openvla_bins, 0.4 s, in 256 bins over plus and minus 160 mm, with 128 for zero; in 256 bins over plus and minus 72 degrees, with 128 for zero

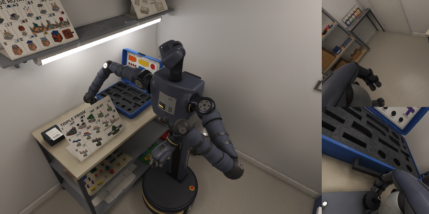R -485 43 1747, -2 77 63, 84 -33 43, 37, tips 15 19 125, 23 71 125, 6 70 125, -10 40 66, -22 39 59. L -10 261 950, -2 77 64, 86 -32 40, 21, tips 15 -29 125, 24 -65 125, 7 -65 125, -10 -41 66, -21 -39 60. Base. Camera 1192, 2 -77 -64

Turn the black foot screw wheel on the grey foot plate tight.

128 128 128 128 154 149 44 130 154 121 127 118 125 128 118 123 128 128 125 129 128 126 128 128 128 128 128 128 57 128 128 128 128 128 128 128 128 128 128 128 128 128 128 128 128 128 128
